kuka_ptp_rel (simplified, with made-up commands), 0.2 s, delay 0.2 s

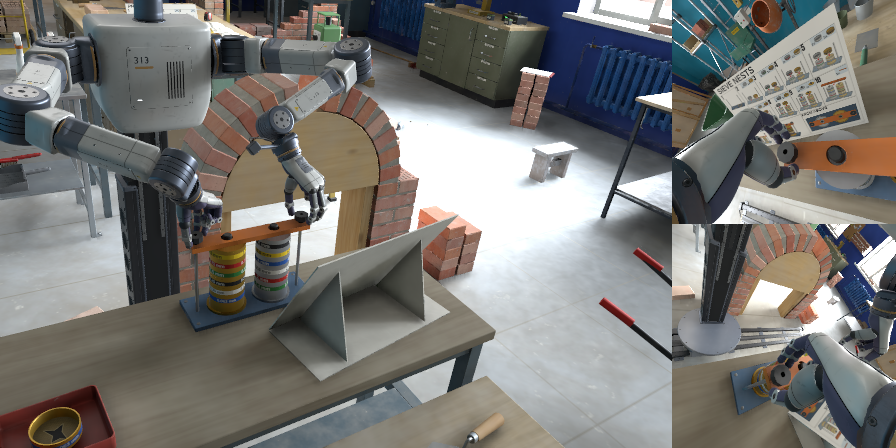R joints 88 23 -99 69 129 -82 -96, 540 -60 218, 0 1 -100, -71 70 0, 40, tips 15 19 124, 24 74 125, 6 74 125, -10 40 66, -21 39 60. L joints 101 44 -115 116 52 -79 109, 541 201 218, 0 -1 -100, -89 -46 1, 40, tips 15 -19 124, 24 -74 125, 6 -75 125, -10 -40 66, -21 -39 60. Torso joints 839. Base. Camera 1555 -395 856, -72 50 -49, 52 85 10

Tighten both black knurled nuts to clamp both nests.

R: PTP_REL {A1 0.63, A2 -2.39, A3 -1.27, A4 -1.52, A5 -1.99, A6 -3.84, A7 -8.57}
R: GRIP(31.3)
R: SET_thumb({thumb_x -0.1, thumb_y 2.5, thumb_z 0.0})
R: SET_index({index_x 0.0, index_y -2.0, index_z 0.0})
R: SET_middle({middle_x 0.0, middle_y -2.0, middle_z 0.0})
L: PTP_REL {A1 -0.33, A2 -2.67, A3 0.42, A4 -3.80, A5 4.77, A6 -3.73, A7 7.51}
L: GRIP(30.7)
L: SET_thumb({thumb_x 0.0, thumb_y -3.5, thumb_z 0.0})
L: SET_index({index_x 0.0, index_y 3.8, index_z 0.0})
L: SET_middle({middle_x 0.0, middle_y 3.5, middle_z 0.0})
